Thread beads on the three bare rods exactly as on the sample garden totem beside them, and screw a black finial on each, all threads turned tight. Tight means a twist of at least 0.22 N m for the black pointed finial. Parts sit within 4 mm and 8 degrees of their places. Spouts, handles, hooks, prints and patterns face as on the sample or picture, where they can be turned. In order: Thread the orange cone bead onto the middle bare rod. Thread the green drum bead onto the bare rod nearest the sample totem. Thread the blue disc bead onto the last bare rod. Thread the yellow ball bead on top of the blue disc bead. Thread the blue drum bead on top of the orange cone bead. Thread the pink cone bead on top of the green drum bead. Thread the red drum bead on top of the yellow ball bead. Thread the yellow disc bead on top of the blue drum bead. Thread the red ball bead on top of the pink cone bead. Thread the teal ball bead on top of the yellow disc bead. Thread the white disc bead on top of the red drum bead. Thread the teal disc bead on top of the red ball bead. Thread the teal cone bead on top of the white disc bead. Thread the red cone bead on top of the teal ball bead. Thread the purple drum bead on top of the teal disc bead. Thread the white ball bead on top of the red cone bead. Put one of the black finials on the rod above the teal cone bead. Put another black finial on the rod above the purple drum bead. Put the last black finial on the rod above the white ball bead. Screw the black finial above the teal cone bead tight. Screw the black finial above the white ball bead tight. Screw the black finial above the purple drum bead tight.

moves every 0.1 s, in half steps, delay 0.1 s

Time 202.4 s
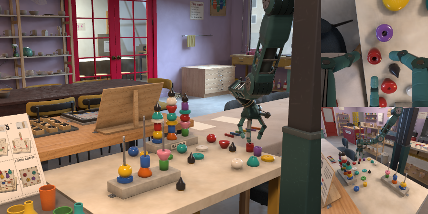C512 R600621680500600500401500484067t500458652i536521652m464521653e592549613

R500542500t500507501i493496501m508496500
R501544502t500511500i490494500m511494500
R501534502t500512500i489494500m511494500
R500522500t500513500i488493500m511494500
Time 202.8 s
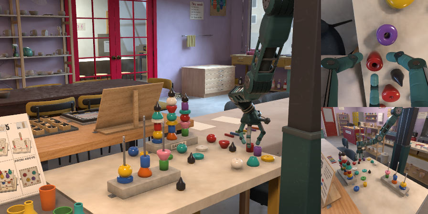C512 R601628680500600500401500484050t500467653i529517653m471517653e592548615

R500512500t500512500i489494500m511494500
R500504500500500500500t500512500i489493500m511494500
Rt500507496i489494494m511494494
R499500498t500519489i475485483m525485483
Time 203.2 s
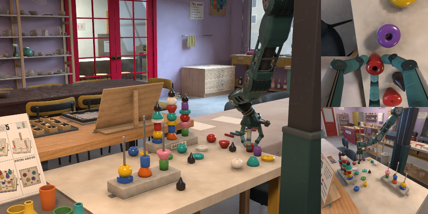C512 R601631680500600500401500484031t500477654i521512655m479512654e591546617

R499494498t500529481i463479469m537479469
R491474496500492500500t500530481m537479470
R481456490500484500500t500529482m537479471
R462438478500474500500i465480473
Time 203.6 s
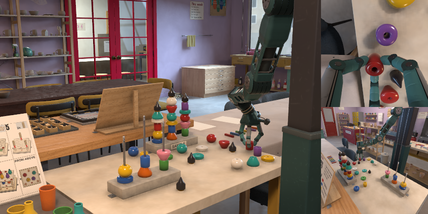C512 R599627679500600500402500480028t500478651i519511652m480512652e591548615

R445430469500468500500t500528483
R433432463500466500500
R424436460500464500500
R419442459498466501500
